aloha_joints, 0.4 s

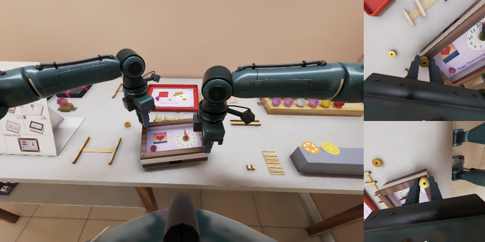R joints 95 29 -99 110 92 -83 -11, 400 -75 78, 0 0 -100, -100 -2 0, 22. L joints 89 31 -92 88 89 -88 9, 505 133 77, 0 0 -100, -74 -67 0, 22. Torso joints 326. Base. Head 0 44. Camera 111 0 458, 72 0 -69, 0 -100 0
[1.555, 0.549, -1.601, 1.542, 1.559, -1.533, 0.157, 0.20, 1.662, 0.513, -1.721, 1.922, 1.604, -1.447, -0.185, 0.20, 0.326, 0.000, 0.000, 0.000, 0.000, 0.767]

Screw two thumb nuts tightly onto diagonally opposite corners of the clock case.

[1.556, 0.548, -1.603, 1.542, 1.560, -1.532, -0.744, 0.00, 1.667, 0.516, -1.728, 1.925, 1.607, -1.436, 0.712, 0.00, 0.326, 0.000, 0.000, 0.000, 0.000, 0.767]
